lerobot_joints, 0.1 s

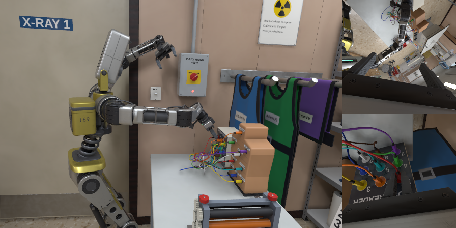R joints 88 30 -91 76 -126 75 74, 648 -209 964, 56 -23 -80, 38 92 0, 11. L joints 143 20 -118 48 0 94 -111, 438 46 1391, -10 -78 -62, 51 -58 64, 110. Torso joints 399. Base. Camera -198 -1172 1385, 47 85 -23, 88 -48 4
{"right_j1.pos": 88.2, "right_j2.pos": 30.2, "right_j3.pos": -91.4, "right_j4.pos": 76.2, "right_j5.pos": -126.4, "right_j6.pos": 75.0, "right_j7.pos": 74.1, "right_grip.pos": 10, "left_j1.pos": 143.0, "left_j2.pos": 19.6, "left_j3.pos": -118.5, "left_j4.pos": 48.3, "left_j5.pos": 0.3, "left_j6.pos": 93.5, "left_j7.pos": -111.4, "left_grip.pos": 100, "t1.pos": 399.2, "forward.pos": 0.0, "left.pos": 0.0, "turn_left.pos": 0.0}

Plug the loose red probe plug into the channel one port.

{"right_j1.pos": 88.2, "right_j2.pos": 30.4, "right_j3.pos": -91.4, "right_j4.pos": 76.7, "right_j5.pos": -126.4, "right_j6.pos": 75.4, "right_j7.pos": 74.4, "right_grip.pos": 0, "left_j1.pos": 143.1, "left_j2.pos": 19.7, "left_j3.pos": -118.5, "left_j4.pos": 48.5, "left_j5.pos": 0.3, "left_j6.pos": 93.4, "left_j7.pos": -111.4, "left_grip.pos": 100, "t1.pos": 399.2, "forward.pos": -0.1, "left.pos": 0.0, "turn_left.pos": 0.0}
